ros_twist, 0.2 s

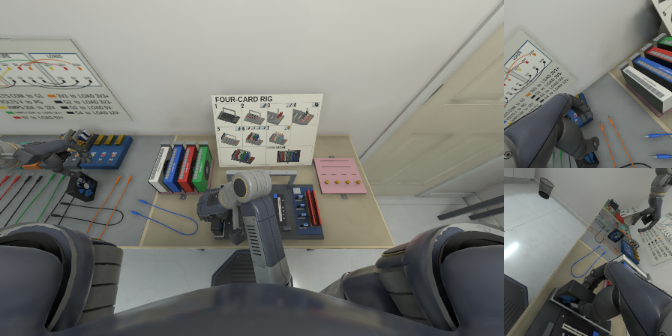R 260 117 111, 2 0 -100, 3 100 0, 20, tips 15 28 124, 24 63 125, 7 63 126, -10 43 56, -22 41 51. L 387 533 208, 0 0 -100, -100 0 0, 37, tips 15 -21 124, 24 -73 125, 7 -73 125, -10 -40 66, -22 -39 60. Base. Head 0 57. Camera 101 3 646, 54 0 -84, 0 -100 0

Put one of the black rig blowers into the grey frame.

right_twist: {linear: {x: 0.000, y: 0.001, z: -0.046}, angular: {x: 0.00, y: 0.00, z: 0.00}}
right_gripper: {position: 0.005}
right_thumb: {thumb_x: 0.000, thumb_y: 0.000, thumb_z: 0.000}
right_index: {index_x: 0.000, index_y: 0.000, index_z: 0.000}
right_middle: {middle_x: 0.000, middle_y: 0.000, middle_z: 0.000}
right_ring: {ring_x: 0.000, ring_y: 0.000, ring_z: 0.000}
right_little: {little_x: 0.000, little_y: 0.000, little_z: 0.000}
left_twist: {linear: {x: 0.000, y: 0.000, z: 0.000}, angular: {x: 0.00, y: 0.00, z: 0.00}}
left_gripper: {position: 0.037}
left_thumb: {thumb_x: 0.000, thumb_y: 0.000, thumb_z: 0.000}
left_index: {index_x: 0.000, index_y: 0.000, index_z: 0.000}
left_middle: {middle_x: 0.000, middle_y: 0.000, middle_z: 0.000}
left_ring: {ring_x: 0.000, ring_y: 0.000, ring_z: 0.000}
left_little: {little_x: 0.000, little_y: 0.000, little_z: 0.000}
cmd_vel: {linear: {x: 0.000, y: 0.000}, angular: {z: 0.00}}
head: {pan: 0.00, tilt: 0.00}
